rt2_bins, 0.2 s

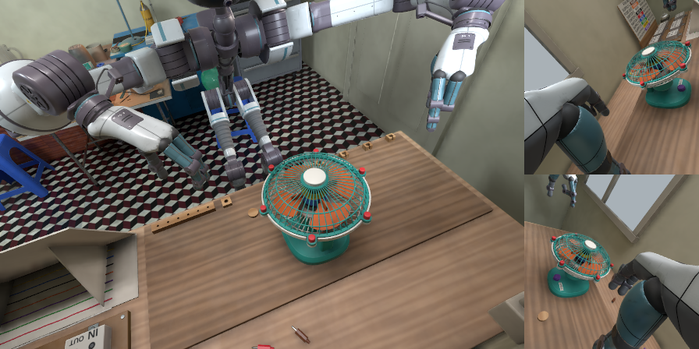R 728 -261 1085, 12 12 -98, 70 69 17, 90, tips 21 3 154, 33 113 155, 9 113 155. L 783 320 1061, 12 -12 -99, -70 70 -17, 68, tips 21 2 153, 22 -118 154, 8 -55 93. Base. Camera 1143 -180 1454, -67 14 -73, 35 93 -13

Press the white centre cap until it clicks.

1 128 128 128 128 128 128 62 128 128 128 128 128 128 128 128 128 128 128 128 128 128 128 108 128 128 128 128 128 128 128 128 128 128 128 128
